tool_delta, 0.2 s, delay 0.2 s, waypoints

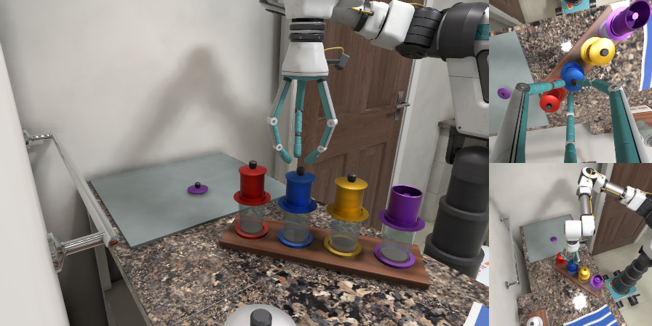R 104 200 573, 0 100 0, -10 0 -100, 28, tips 0 -20 199, 18 11 200, -18 10 200. Base. Camera 1310, 0 35 94, 100 -1 0

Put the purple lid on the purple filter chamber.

R427438503500500500501t500501500i500499499m500500500 B500500500
